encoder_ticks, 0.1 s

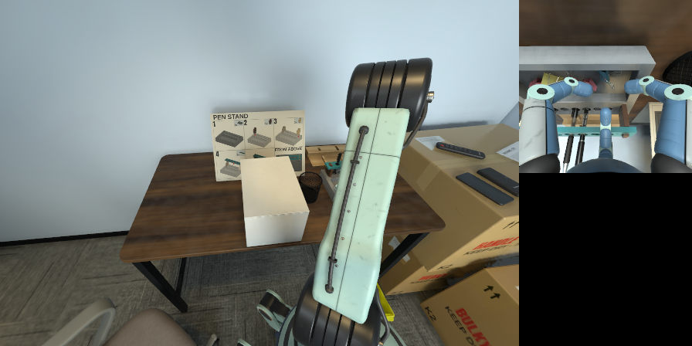R joints 89 31 107 47 34 -135, 40 -548 802, 22 -26 -94, 97 19 17, 46, tips 0 -28 133, 31 20 135, -24 14 132. Torso joints 128. Base. Head -58 42. Camera 33 139 1384, 40 -63 -67, -85 -53 0
3063,2401,3271,2579,2431,511,46,0,-28,133,31,20,135,-24,14,132,128,0,0,2048,1390,2525

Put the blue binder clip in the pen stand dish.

3071,2375,3269,2545,2452,546,41,0,-29,133,25,15,133,-24,14,132,128,0,0,2048,1390,2526
